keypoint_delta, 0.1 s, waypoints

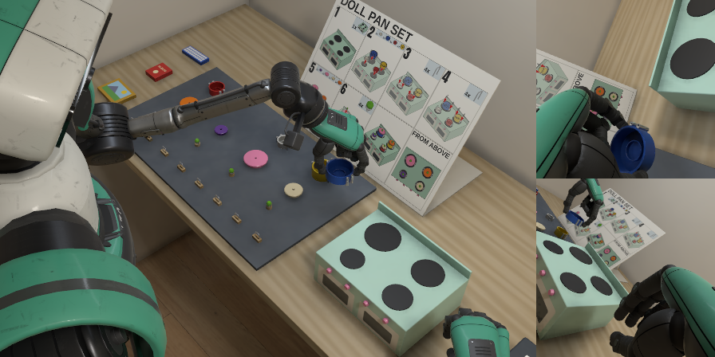R 273 892 536, 4 87 50, 7 -50 86, 12, tips 15 33 124, 21 60 125, 4 61 125, -12 61 122, -28 63 109. L 137 903 910, 2 100 10, -100 1 8, 31, tips 15 -15 124, 16 -77 125, 6 -45 62, -10 -43 56, -22 -42 51. Base. Camera 1029, 0 71 70, 100 0 0

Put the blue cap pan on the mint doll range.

R500500499501500500501500500t500500500i500500500m500500500r500500500l500501500 L550490408514500503483501501t501492499i501508499m500500500r500501500l501501501 B500500500
